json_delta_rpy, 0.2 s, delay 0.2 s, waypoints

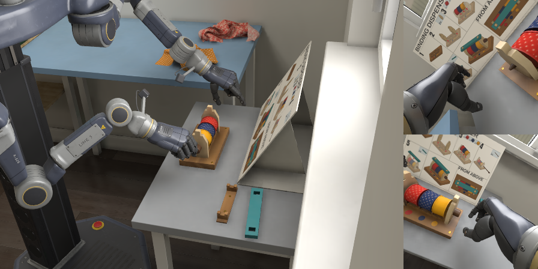R 399 163 71, 12 32 -94, 94 26 21, 17, tips 15 25 124, 16 69 126, 6 44 74, -10 40 66, -21 39 60. L 378 477 66, 21 22 -95, -97 -4 -22, 55, tips 15 1 124, 15 -95 126, 6 -43 74, -10 -41 66, -21 -39 60. Base. Camera 1034 -724 895, -45 69 -57, 86 51 -5

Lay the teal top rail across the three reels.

{"right": {"position": {"x": 8.9, "y": -4.8, "z": 12.2}, "grip": 0.35, "thumb": {"thumb_x": 0.0, "thumb_y": -12.0, "thumb_z": 0.0}, "index": {"index_x": -0.4, "index_y": 12.0, "index_z": 0.0}, "middle": {"middle_x": 0.0, "middle_y": 0.0, "middle_z": 0.1}, "ring": {"ring_x": 0.0, "ring_y": 0.0, "ring_z": -0.2}, "little": {"little_x": 0.2, "little_y": 0.0, "little_z": -0.6}}, "left": {"position": {"x": -0.5, "y": 0.1, "z": -0.3}, "rotation": {"roll": 0.0, "pitch": 0.1, "yaw": 0.0}, "grip": 0.58, "thumb": {"thumb_x": 0.0, "thumb_y": 0.1, "thumb_z": 0.0}, "index": {"index_x": 0.0, "index_y": -0.2, "index_z": 0.0}, "middle": {"middle_x": 0.0, "middle_y": -0.1, "middle_z": -0.5}, "ring": {"ring_x": 0.0, "ring_y": 0.0, "ring_z": -0.1}, "little": {"little_x": 0.0, "little_y": -0.1, "little_z": -0.6}}, "base": {"forward": 0.0, "left": 0.1, "turn_left": 0.1}}
